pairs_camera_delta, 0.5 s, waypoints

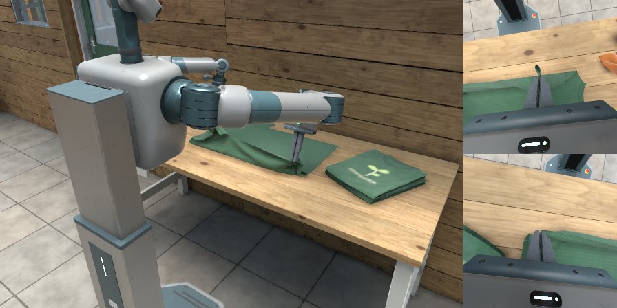R 269 18 1562, -16 96 23, -80 -26 53, 4. L -87 -165 1764, -16 96 23, -80 -26 53, 5. Base. Camera 1648, -3 -88 -47

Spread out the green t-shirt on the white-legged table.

R: position x=-21 y=+14 z=-24 rotation rx=-0.4 ry=-0.1 rz=+0.3 grip=+2 | L: position x=-21 y=+13 z=-25 rotation rx=-0.1 ry=+0.0 rz=+0.0 grip=+2 | base forward=+29 left=+0 turn_left=+0.0
